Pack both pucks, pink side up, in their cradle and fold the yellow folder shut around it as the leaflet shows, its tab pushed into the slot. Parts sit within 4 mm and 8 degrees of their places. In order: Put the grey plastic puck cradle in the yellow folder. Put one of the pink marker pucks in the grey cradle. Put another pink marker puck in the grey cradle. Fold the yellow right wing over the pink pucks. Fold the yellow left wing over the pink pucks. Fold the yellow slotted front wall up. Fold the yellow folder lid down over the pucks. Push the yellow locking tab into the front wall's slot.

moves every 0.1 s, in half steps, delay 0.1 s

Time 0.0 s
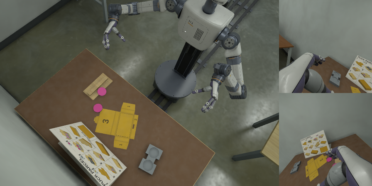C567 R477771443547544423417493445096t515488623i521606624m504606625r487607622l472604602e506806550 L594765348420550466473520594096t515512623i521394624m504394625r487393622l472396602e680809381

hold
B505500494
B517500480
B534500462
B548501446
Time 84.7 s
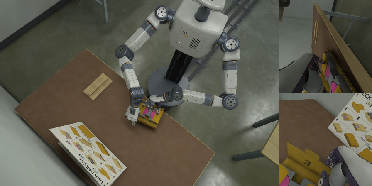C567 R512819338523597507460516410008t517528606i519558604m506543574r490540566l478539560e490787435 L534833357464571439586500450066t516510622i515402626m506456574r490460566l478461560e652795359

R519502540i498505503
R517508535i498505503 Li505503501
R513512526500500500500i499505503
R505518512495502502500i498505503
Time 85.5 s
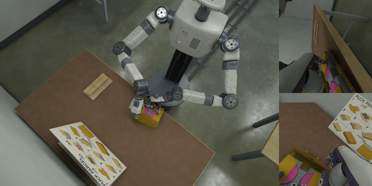C567 R517821348519598500458508410010t517528606i518564607m506543574r490540566l478539560e486791444 L535833357464571439586500450066t516509622i515401626m506456574r490460566l478461560e652795359

R497508496i500499499
Rt500504500
hold
hold
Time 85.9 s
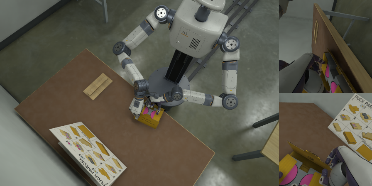C567 R517822347518598498458506410005t517534607i518564608m506543574r490540566l478539560e486793445 L535833357464571439586500450066t516509622i515401626m506456574r490460566l478461560e652795359

Rt500502500
hold
Rt500502500
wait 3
Rt500497500 Li505504501
Rt501501497i501495498m500500499r500500499l501500499
Rt501508494i502489495m500500497r500500497l501500497
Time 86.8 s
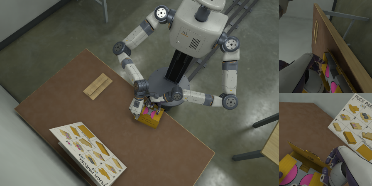C567 R517822347518598499458506410002t517537607i518564608m506543574r490540566l478539560e486793445 L535833357464571439586500450066t516509622i515401625m506456574r490460566l478461560e652795359

Rt502517489i503483490
Rt502516490i503484491m500500497r500500497 Li504505502
Rt502514492i501486493m500500497r500500497l500500497
R502502497500500500500i497487494m500500497 Li504506502
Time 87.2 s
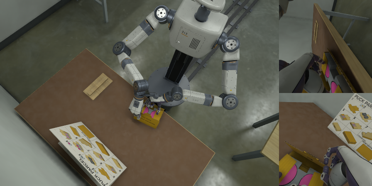C567 R516822347518598498458506410000t519541603i524557604m506543571r490540563l479539557e486793445 L534833357464571439586500450066t516510622i515402625m506456574r490460566l478461560e652795359

R497504496496500503500t503514491i501486493m500500497r500500497
R496506495494502503500t504515490m500500497r500500497l501501498 Li505505501
R494506494488502505500t504516489i503484491m500500497l501501498
R494506494487504507500 Li505504501
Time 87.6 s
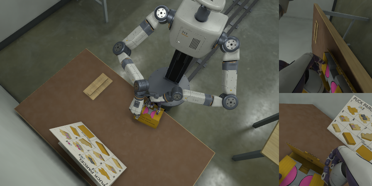C567 R517822347517598496458504410000t517542604i519557605m506543567r491540560l479539555e486793446 L534833357464571439586500450066t516509622i515402626m506456574r490460566l478461560e652795359

R492508493484504507500m500501498r499501498l500500498
R493508492486504508500
R494508494488502505500
R496508495494502503500m500501498r500502499l500501499
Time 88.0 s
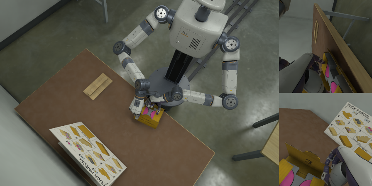C567 R516822345512598485456491411000t517542604i519556606m506544564r490540557l479540552e486796448 L535833357464571439586500450066t516509622i515401625m506456574r490460566l478461560e652795359

Li504505502
Li504506502
R497508498
hold
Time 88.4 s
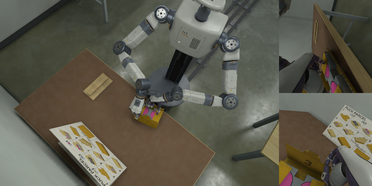C567 R515822344510598481455488412000t517542604i519556606m506545562r490542556l478541551e486796449 L535833357464571439586500450065t516509622i515402626m506456574r490460566l478461560e652795359

Li505504501
hold
Li505503501
hold
hold
hold
hold
hold
Li505503501
hold
hold
hold
hold
hold
Rt505516489i503485491r499501499
hold
Li504503501
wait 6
Li505504501
hold
hold
hold
Li505505502
hold
Li505506502
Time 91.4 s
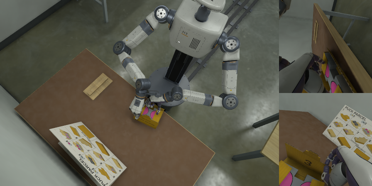C567 R515822344510598481455488412000t517542604i519556606m506545562r489543556l478541551e486796449 L535833357464571439586500450066t516509622i515401625m506456574r490460566l478461560e652795359

hold
R497506501500500500500
R500496504497500501500
R501488510496502503500
R504480514494502503500 Li505504501
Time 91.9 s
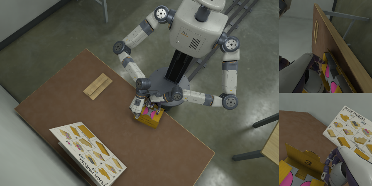C567 R516821345510597480455486412000t517542604i519556606m506545562r489543556l478541551e486797449 L534833357464571439586500449066t516509622i515402626m506456574r490460566l478461560e652795359

R505480519494502503500t506518487i503484490
R510480524495500502500 Li504504501
R511484526495500502500
R512490527t505518487i503483489e491498516
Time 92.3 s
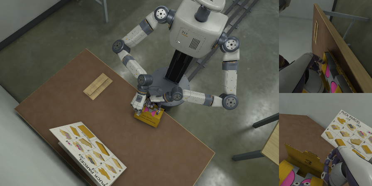C567 R517818349507597476455482413000t518543605i519556607m506545562r489543556l478541551e485797452 L534833357464571440586500449066t516509622i515401625m506456574r490460566l478461560e652795359

R512494527497502501500e491498516
R512496527 Li504505501
R514500528
R511504529
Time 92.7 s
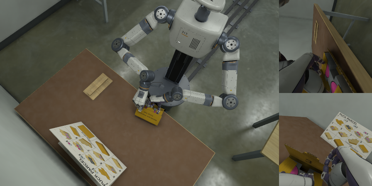C567 R520816354506596473454479414000t518543605i519557607m506545562r489543556l478541551e483797456 L534833357464571440586500449066t516509622i515401625m506456574r490460566l478461560e652795359

R511506525t504514491i502487492 Li504506502
R507504516t501504497i500496498 Li504507502
Rt500499499i500501500
R499500502t500497499i500503500 Li504507502
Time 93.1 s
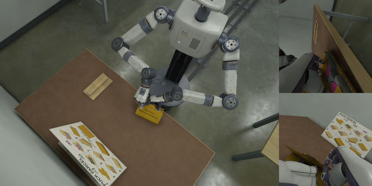C567 R522817358506596473454479414000t518542606i519557607m506545562r489543556l478541551e483799458 L534833357464571440586500449066t516509622i515401625m506456574r490460566l478461560e652795359

Rt500494499i500505499m500500501r500500501 Li504507502
Rt500489502i499508500m500499505r500499502l501498503
Rm500499506r500498506l500498505
Ri499504501m500500506r500499504l500499504
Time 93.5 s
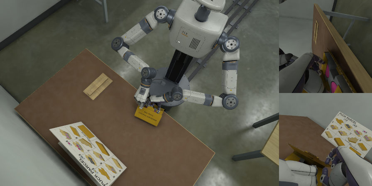C567 R522817359506596474454479414005t518534606i519564607m506544565r490542557l479540552e483798458 L534833357464571440586501449066t516509622i515402626m506456574r490460566l478461560e652795359

R499504497t500497500i499503501m500500506r500499506l500500502
R500508500503494499500i499503500m500500505r500499505l501500502
R499512502505490496500t500498499i499503500m500499504
R499514502506488494500i499502500 Li504506501
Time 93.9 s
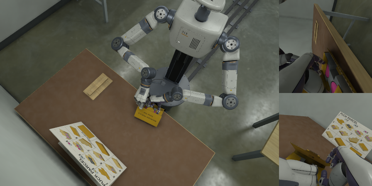C567 R522817359507596475456480412011t518529607i517568607m506544572r490540564l478539556e483798459 L534833357464571440586501449065t516509622i515402626m506456574r490460566l478461560e652795359

R501516503507486492500t500498500i499503501m500500502r500500501l500500502
R501514503507484492500i499503501m500500501
R499512502509482491500t499497500i498504500l500500502
R497512501509480491500 Li504506502
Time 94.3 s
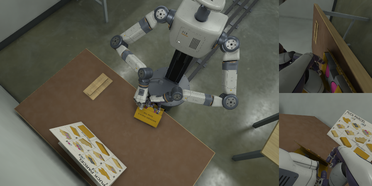C567 R523820360514597480464486408014t518527606i517570607m506544574r490540566l478539558e481797461 L534833357464571440586500449066t516509622i515402625m506456574r490460566l478461560e652795359

R497512501511478492500t499497500i498504501 Li504507502
R497510501508482493500
R497506498507486495500t500499500
hold
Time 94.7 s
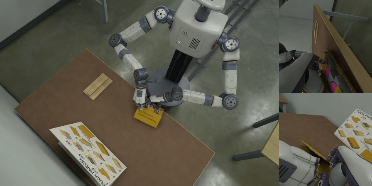C567 R523821361521597487475493403018t517524606i517572607m506544574r490540566l478539559e479795462 L534833357464571439586500449066t516509622i515402626m506456574r490460566l478461560e652795359

Ri499502501
hold
hold
hold
hold
Ri499501501
Li505507502
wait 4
Li505506501
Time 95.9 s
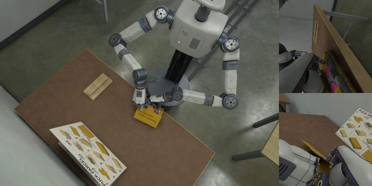C567 R523821361522597490478494403018t517524606i517571607m506544574r490540566l478539559e478794462 L534833357464571440586501449065t516509622i515402626m506456574r490460566l478461560e652795359

hold
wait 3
Ri499501502 Li505507502
hold
hold
